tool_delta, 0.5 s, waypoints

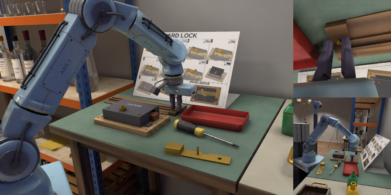R 77 349 911, 0 100 0, -82 0 58, 15. Base. Camera 375, -2 32 95, 100 7 0

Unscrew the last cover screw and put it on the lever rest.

R505504459500500498503 B500500500
